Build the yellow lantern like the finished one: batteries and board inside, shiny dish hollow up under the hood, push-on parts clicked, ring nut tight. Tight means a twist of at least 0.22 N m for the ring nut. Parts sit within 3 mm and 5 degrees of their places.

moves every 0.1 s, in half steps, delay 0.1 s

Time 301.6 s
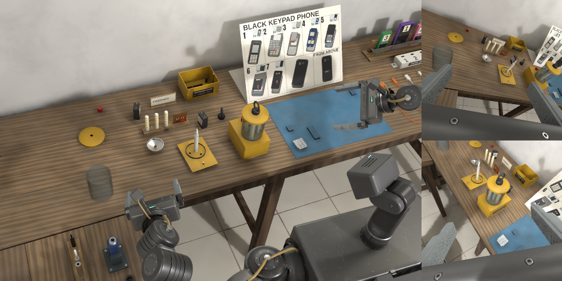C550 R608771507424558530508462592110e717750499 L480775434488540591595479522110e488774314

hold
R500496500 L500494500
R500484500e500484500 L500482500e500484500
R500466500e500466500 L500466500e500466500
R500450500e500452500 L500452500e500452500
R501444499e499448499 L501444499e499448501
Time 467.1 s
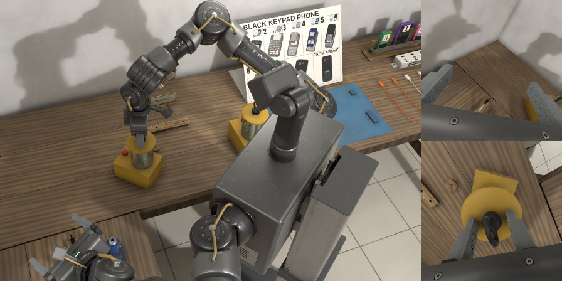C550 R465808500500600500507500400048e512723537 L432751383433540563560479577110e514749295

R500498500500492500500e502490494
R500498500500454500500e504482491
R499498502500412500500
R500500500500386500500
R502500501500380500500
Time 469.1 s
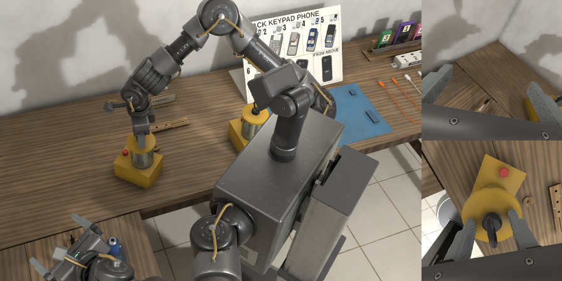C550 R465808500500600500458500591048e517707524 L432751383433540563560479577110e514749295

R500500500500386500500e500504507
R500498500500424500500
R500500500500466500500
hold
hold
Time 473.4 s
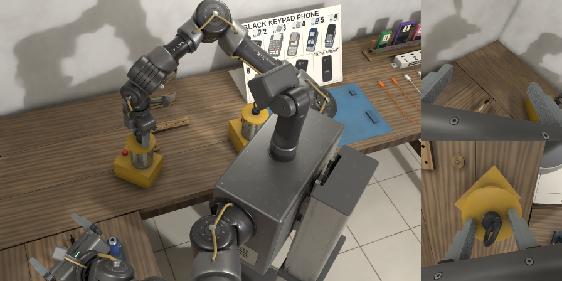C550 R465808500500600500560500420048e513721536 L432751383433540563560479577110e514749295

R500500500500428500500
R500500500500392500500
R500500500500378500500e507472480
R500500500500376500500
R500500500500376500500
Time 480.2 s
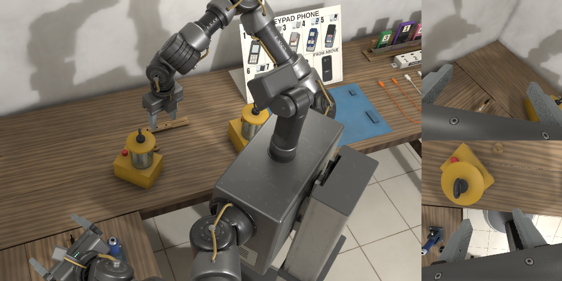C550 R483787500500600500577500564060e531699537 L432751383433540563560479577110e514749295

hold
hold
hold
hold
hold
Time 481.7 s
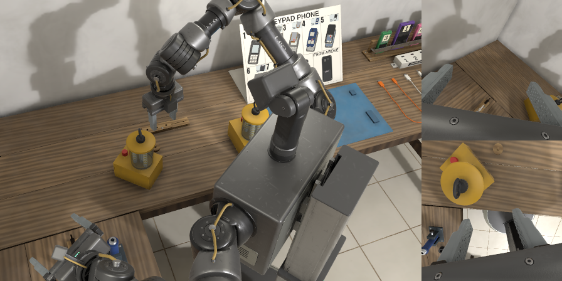C550 R483787500500600500577500564060e531699537 L432751383433540563560479577110e514749295

done
